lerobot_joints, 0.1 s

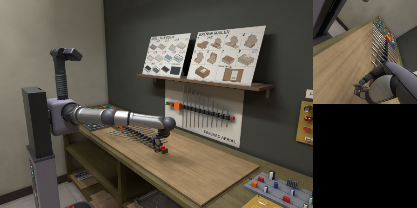R joints 124 75 36 42 -37 -102 -120, 370 -529 62, 0 0 -100, 11 99 0, 1, tips 13 30 104, 14 50 105, 5 37 57, -8 34 52. Torso joints 682. Base. Camera -316 -1390 572, 61 76 -22, 78 -62 0
{"j1.pos": 123.7, "j2.pos": 74.5, "j3.pos": 36.4, "j4.pos": 41.9, "j5.pos": -37.1, "j6.pos": -102.3, "j7.pos": -120.2, "grip.pos": 1, "thumb_x.pos": 12.8, "thumb_y.pos": 30.1, "thumb_z.pos": 104.2, "index_x.pos": 13.5, "index_y.pos": 49.8, "index_z.pos": 105.3, "middle_x.pos": 5.4, "middle_y.pos": 36.8, "middle_z.pos": 57.5, "ring_x.pos": -8.3, "ring_y.pos": 33.6, "ring_z.pos": 51.6, "t1.pos": 681.5, "forward.pos": 0.0, "left.pos": 0.0, "turn_left.pos": 0.0}

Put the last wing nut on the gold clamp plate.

{"j1.pos": 141.9, "j2.pos": 79.6, "j3.pos": 36.8, "j4.pos": 60.6, "j5.pos": -46.7, "j6.pos": -105.1, "j7.pos": -106.4, "grip.pos": 1, "thumb_x.pos": 13.9, "thumb_y.pos": 40.6, "thumb_z.pos": 101.0, "index_x.pos": 15.0, "index_y.pos": 40.2, "index_z.pos": 102.0, "middle_x.pos": 5.4, "middle_y.pos": 36.8, "middle_z.pos": 54.5, "ring_x.pos": -8.3, "ring_y.pos": 33.6, "ring_z.pos": 49.6, "t1.pos": 681.5, "forward.pos": 0.0, "left.pos": 0.1, "turn_left.pos": 0.0}
